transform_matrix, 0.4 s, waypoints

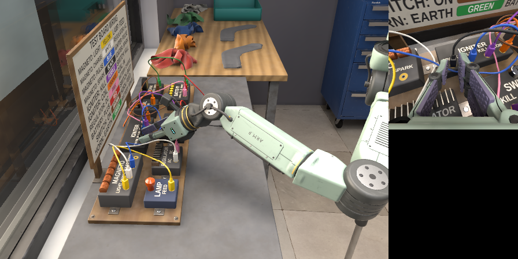R 873 34 66, 79 -29 -54, -33 -94 1, 18. Base. Camera 697 854 594, 5 -85 -52, -100 -4 -2
matrix: 0.514 -0.335 0.790 0.873 -0.175 -0.942 -0.286 0.034 0.840 0.009 -0.542 0.066; gripper: 0.018
base: 0.000 0.000 0.000

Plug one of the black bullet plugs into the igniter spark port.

matrix: 0.586 -0.300 0.753 0.845 -0.149 -0.953 -0.264 0.036 0.797 0.043 -0.603 0.109
